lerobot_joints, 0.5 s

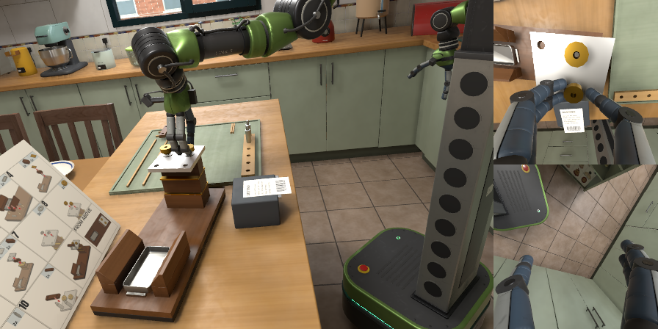R joints 2 -53 126 0 -89 0, 151 -222 954, 42 -2 -91, 91 -4 42, 126, tips 0 -75 146, 12 74 147, -12 74 147. L joints 78 37 56 32 -114 59, 247 765 1053, -1 4 -100, 63 -77 -4, 29, tips 0 23 145, 12 -22 147, -12 -23 147. Torso joints 835. Base. Camera -450 1095 1386, 72 -51 -47, -63 -77 -11
{"right_j1.pos": 2.4, "right_j2.pos": -52.8, "right_j3.pos": 126.1, "right_j4.pos": 0.1, "right_j5.pos": -88.5, "right_j6.pos": 0.4, "right_grip.pos": 100, "right_thumb_x.pos": 0.0, "right_thumb_y.pos": -74.9, "right_thumb_z.pos": 145.6, "right_index_x.pos": 11.5, "right_index_y.pos": 73.7, "right_index_z.pos": 146.7, "right_middle_x.pos": -11.5, "right_middle_y.pos": 73.7, "right_middle_z.pos": 146.7, "left_j1.pos": 78.1, "left_j2.pos": 37.1, "left_j3.pos": 55.7, "left_j4.pos": 32.3, "left_j5.pos": -114.1, "left_j6.pos": 58.8, "left_grip.pos": 23, "left_thumb_x.pos": 0.0, "left_thumb_y.pos": 23.1, "left_thumb_z.pos": 145.2, "left_index_x.pos": 11.5, "left_index_y.pos": -21.8, "left_index_z.pos": 146.8, "left_middle_x.pos": -11.5, "left_middle_y.pos": -23.4, "left_middle_z.pos": 146.9, "t1.pos": 835.5, "forward.pos": 0.0, "left.pos": 0.0, "turn_left.pos": 0.0}

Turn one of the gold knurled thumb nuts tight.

{"right_j1.pos": 2.1, "right_j2.pos": -52.8, "right_j3.pos": 126.1, "right_j4.pos": 0.2, "right_j5.pos": -88.5, "right_j6.pos": 0.7, "right_grip.pos": 100, "right_thumb_x.pos": 0.0, "right_thumb_y.pos": -74.8, "right_thumb_z.pos": 145.6, "right_index_x.pos": 11.5, "right_index_y.pos": 73.6, "right_index_z.pos": 146.8, "right_middle_x.pos": -11.5, "right_middle_y.pos": 73.6, "right_middle_z.pos": 146.8, "left_j1.pos": 79.2, "left_j2.pos": 26.7, "left_j3.pos": 76.6, "left_j4.pos": 34.1, "left_j5.pos": -111.7, "left_j6.pos": 56.0, "left_grip.pos": 24, "left_thumb_x.pos": 0.0, "left_thumb_y.pos": 23.4, "left_thumb_z.pos": 145.2, "left_index_x.pos": 11.5, "left_index_y.pos": -23.3, "left_index_z.pos": 146.8, "left_middle_x.pos": -11.5, "left_middle_y.pos": -23.6, "left_middle_z.pos": 146.8, "t1.pos": 835.5, "forward.pos": -0.2, "left.pos": -0.1, "turn_left.pos": 0.0}
